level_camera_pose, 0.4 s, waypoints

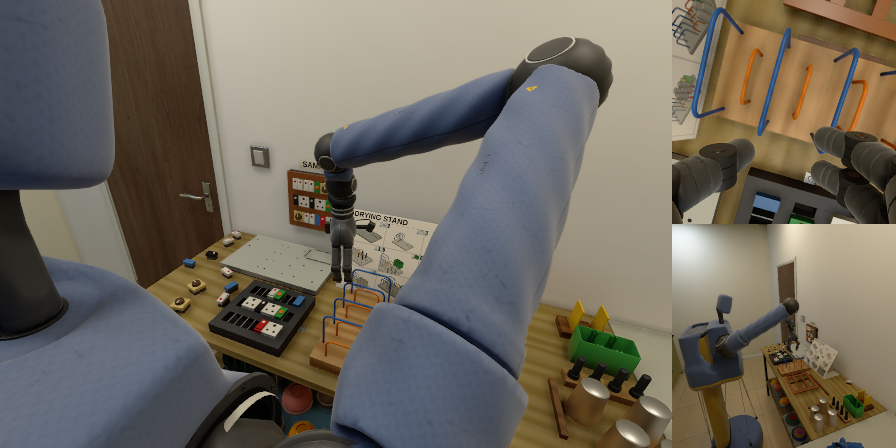R 41 533 765, 8 100 2, -17 3 -99, 47, tips 0 -35 176, 15 34 178, -15 34 178. Base. Camera 738, 1 45 89, 100 -2 0
R510633441508600502483503401047t500500500i500500500m500500500 B500500500

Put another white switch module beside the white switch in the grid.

R546624447516598509496509401047m500501500
